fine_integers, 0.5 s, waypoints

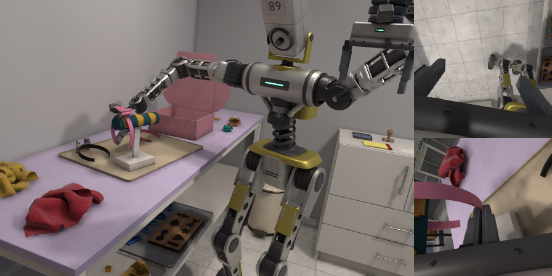R 479 -420 101, 74 43 -51, 3 -78 -63, 2. L 393 396 441, 0 0 -100, 0 -100 0, 110. Base. Camera 1151 606 498, -72 -63 -29, -67 74 9
47922,-41978,10059,-22717,3250,-10281,206,39268,39565,44118,31413,17,10,11000,0,0,0

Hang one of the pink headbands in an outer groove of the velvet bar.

47848,-41515,9524,-22703,3249,-10281,1906,39249,39548,44148,31418,9,5,11000,0,6,3
